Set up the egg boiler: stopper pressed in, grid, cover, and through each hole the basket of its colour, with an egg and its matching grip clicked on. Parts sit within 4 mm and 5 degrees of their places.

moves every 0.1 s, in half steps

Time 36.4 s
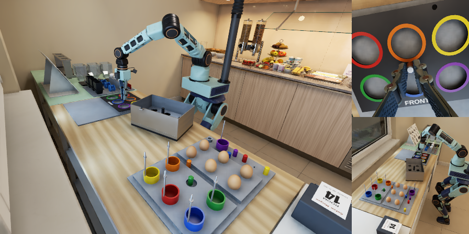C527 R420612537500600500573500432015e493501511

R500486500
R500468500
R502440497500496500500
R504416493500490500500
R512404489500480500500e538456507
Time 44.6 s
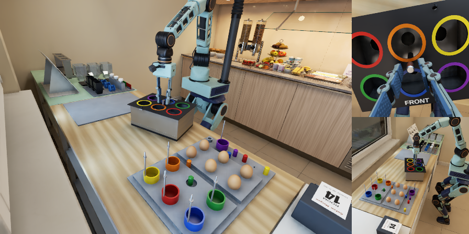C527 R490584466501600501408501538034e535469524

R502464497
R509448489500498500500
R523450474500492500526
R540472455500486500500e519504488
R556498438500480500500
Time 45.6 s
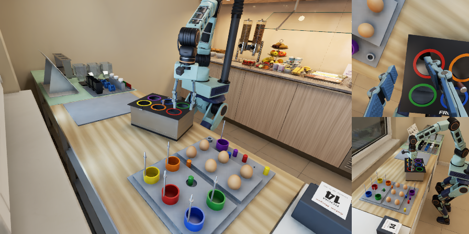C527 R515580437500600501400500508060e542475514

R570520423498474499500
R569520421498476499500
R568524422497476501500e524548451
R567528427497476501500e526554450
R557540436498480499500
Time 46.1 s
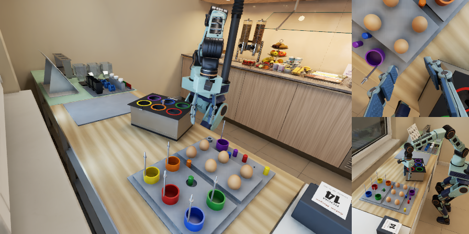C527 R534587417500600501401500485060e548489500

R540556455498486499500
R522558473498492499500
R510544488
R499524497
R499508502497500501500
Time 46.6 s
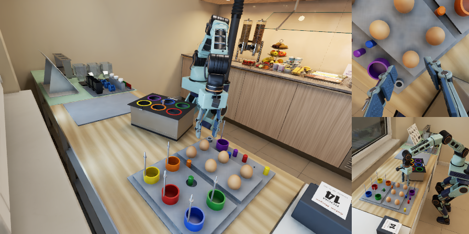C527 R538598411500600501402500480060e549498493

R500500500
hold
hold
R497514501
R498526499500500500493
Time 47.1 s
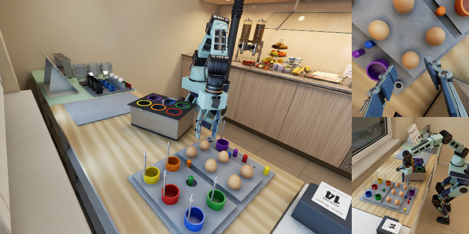C527 R538599411500600500402500480060e549498493

R498538499
R498542499
R497540501
R500528500
R502514501
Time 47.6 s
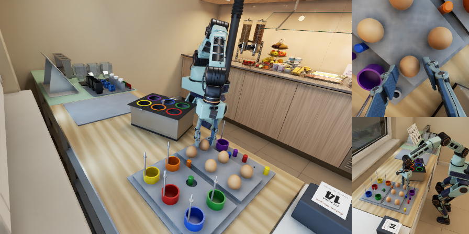C527 R537609411500600500402500480053e549502490

hold
R500500500
R500500500500500500486
hold
hold
hold
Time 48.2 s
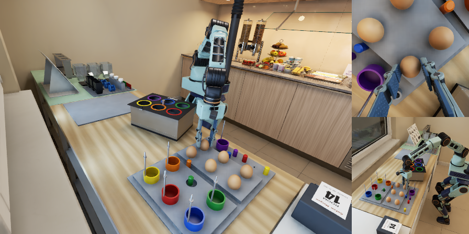C527 R538609411500600500402500480042e549502490

hold
hold
R498488499
R500474500
R509454501
R523442505
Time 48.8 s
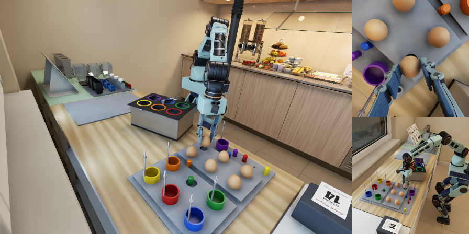C527 R538604411500600500402500480042e549500492

R547452508
R568472512
R578494516
R573506515
R555510511501500498500
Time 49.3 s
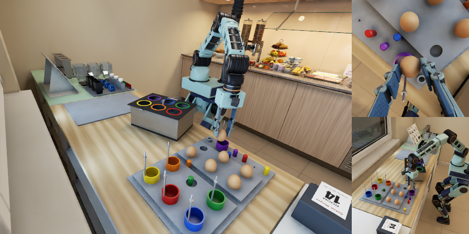C527 R557598415499600500402499480042e557494496

R533508507
R515504502
hold
hold
hold
R500508504
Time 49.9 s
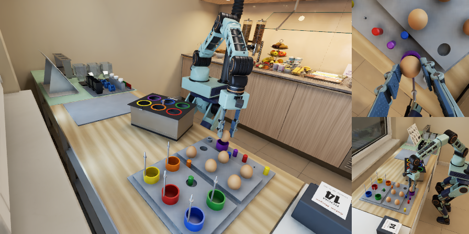C527 R560599416500600500402500480042e559494496

R497520508e509500501
R498528511
R499532509
R498528506
R499518502
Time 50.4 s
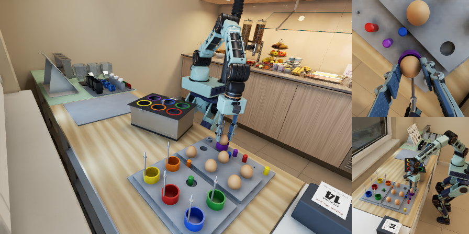C527 R559606418500600500402500480042e560495495

R500508500
hold
hold
hold
R500500500500500500511
hold
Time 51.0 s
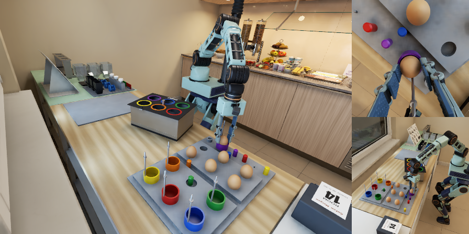C527 R559607418500600500402500480042e560496495

hold
hold
R500492500
R500480500
R500464500500502500500
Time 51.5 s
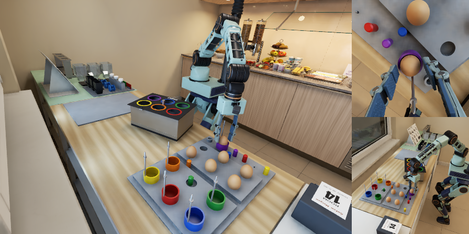C527 R559605418500600500402500480053e560495496

R501452498500504500500
R503452495500510500500
R506466494500520500500
R507484493500528500480
R509494489500532500500
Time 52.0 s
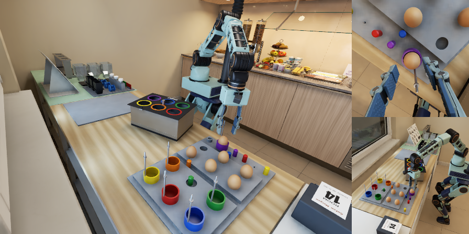C527 R560595416500600500400500494053e561492498

R511498490500536500500
R511500490500538500500
R511500490500536500500
R509500489500536500500
R512498489500538500500
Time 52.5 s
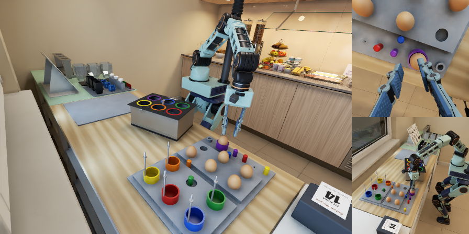C527 R563595414500600500403500525033e564496496

R510500488500538500500
R509500489500536500500
R511500490498536499500
R511498490498536499500
R509500489500536500500
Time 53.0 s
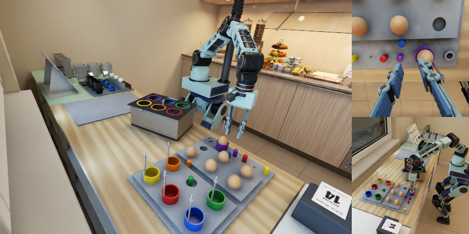C527 R566594411500600500420500560033e567499495

R509500489500536500500
R511498490500536500500
R512498489500538500500
R510500488500536500500
R509506489498536499500e513518494
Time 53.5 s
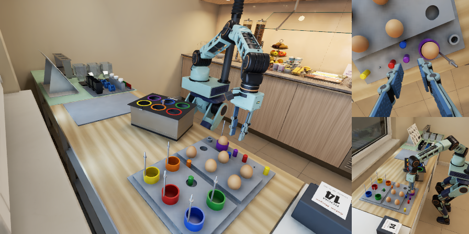C527 R569594407500600500446500584033e569504493

R511512490498536499500
R510524492500532500500
R507540493500524500500
R506546494500516500500
R502538497500508500500
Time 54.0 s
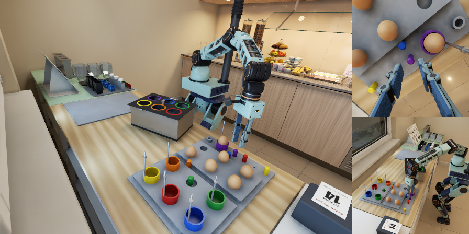C527 R571602405500600500470500595033e572510490

R500524500
hold
R500502500498500499500
hold
hold
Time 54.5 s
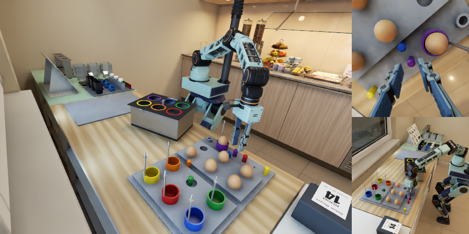C527 R571605405500600500471500596033e572511490

R499508502
R497518501500500500496
R497532501
R497538501
R500532500
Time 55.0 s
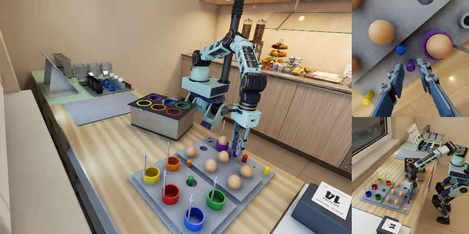C527 R570610406500600500471500596029e572513489

R500520500
R500510500
hold
R500500500
R500500500500500500471
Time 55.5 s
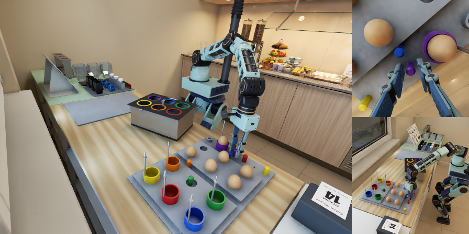C527 R570614406500600500471500596029e572515488

hold
hold
hold
hold
hold
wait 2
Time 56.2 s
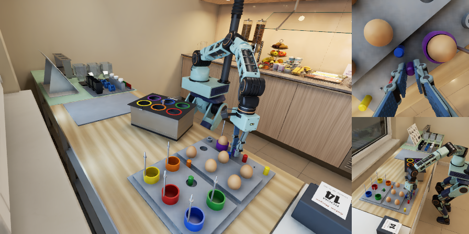C527 R570614406500600500471500596016e572515488

R500488500
R500474500
R499450502500502500500
R497430505500506500500
R493414512502514501500
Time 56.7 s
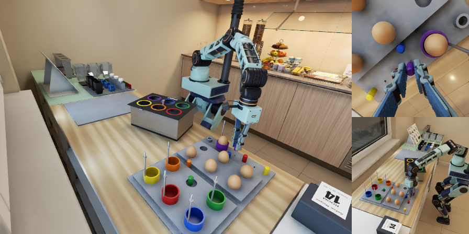C527 R570606406500600499473501596016e572509491

R488410519502522501500
R485422524500528500500
R481434526500532500500e506456528
R483450527503534499500
R483460527503536499500
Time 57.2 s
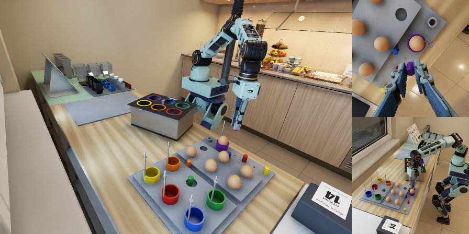C527 R566584412500600500500500600016e572496498

R480470528500534500500
R482474529500534500500
R483478527502534501500
R481482526502534501500
R484486525500532500500
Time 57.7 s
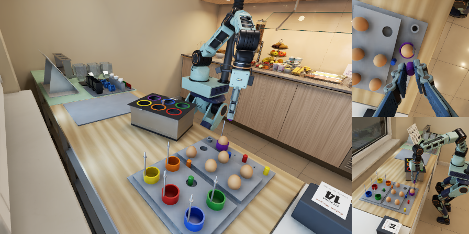C527 R561577420500600500533500595016e573489505

R484488521500526500500
R490492515502518501500
R495496508502512501500
R498498503
hold
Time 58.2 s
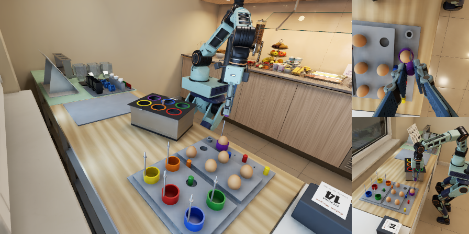C527 R559575424500600500547500588016e574486508

hold
R497510501
R496520502
R496526502
R499526502
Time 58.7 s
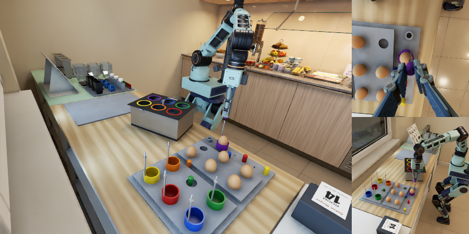C527 R558579424500600500547500588016e574486507

R500524500
R500520500
hold
R500502500
hold
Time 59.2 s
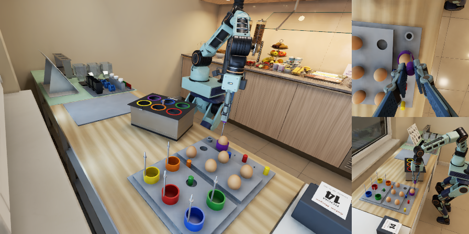C527 R558583424500600500547500588016e574487506

hold
R500506500
R500514500
R499522497
R499526497
R501526498502500501500
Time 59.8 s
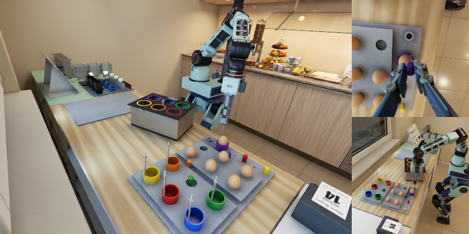C527 R558586424500600500547500588016e574489505

R502530497
R500532496
hold
hold
R501524498e510508499
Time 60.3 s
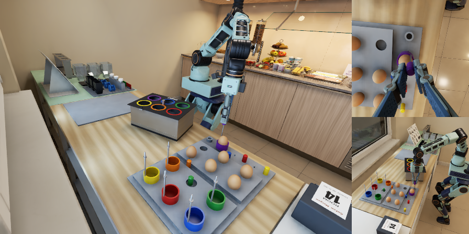C527 R558586424500600501547499588016e574489504

R500516500500500500500e510502504
R502510501
R500502500
R500498500500500500500
R500494500
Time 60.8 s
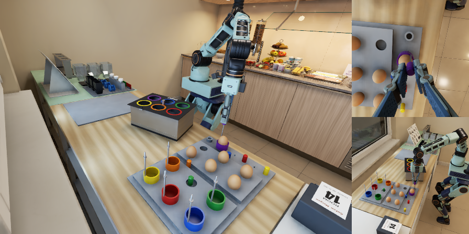C527 R558586424500600500547500588016e575489505

R500486500
R500478500
R500476500
R500478500
R500486500
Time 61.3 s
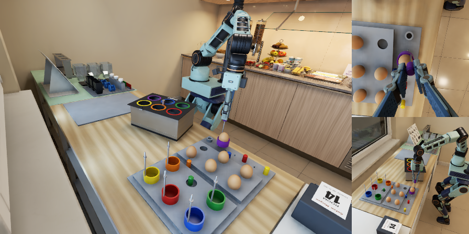C527 R558581424500600500547500588016e574487507

hold
hold
hold
R500494500
R500484500
R499470502
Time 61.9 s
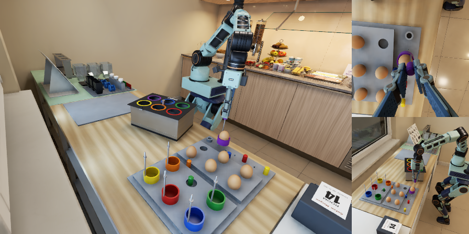C527 R558579424500600500547500588016e574486507

R495458504500496500500
R489446507500490500500
R481440512500484500500
R474444519500478500500
R468452520499474502500
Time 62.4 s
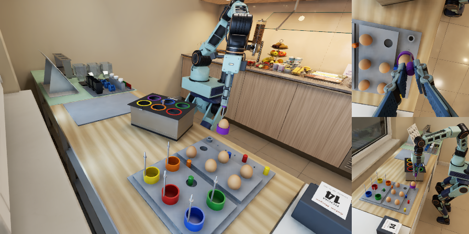C527 R554565427500600500536500593016e570481512

R466462524500470500500
R462470526500468500500
R461478525500468500500
R461484525502468501500
R462488526502468501500
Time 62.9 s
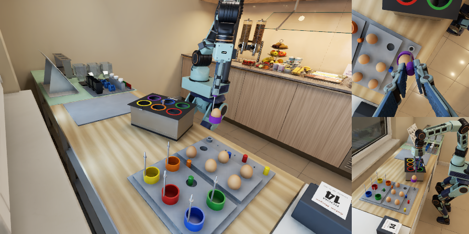C527 R544557433500600500507500600016e564474518

R462490526502468501500
R462492526500468500500
R461492525500468500500
R461492525500468500500
R461490525500468500500e487488518
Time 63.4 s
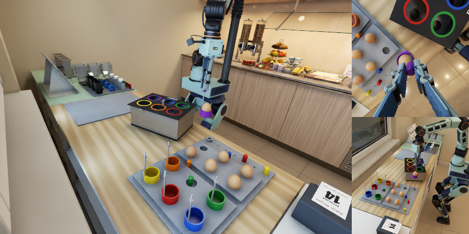C527 R533555440500600500476500597016e558469523

R462490526502468501500
R462490526502466501500
R461492525499466502500
R462492526500468500500
R462490526500468500500
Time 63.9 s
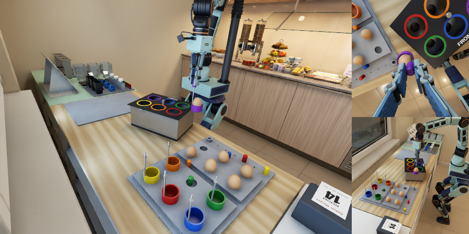C527 R524553447500600500449500586016e553466528

R461490525502468501500
R462492526502468501500
R462492526500468500500
R462490526500468500500
R460490527500468500500
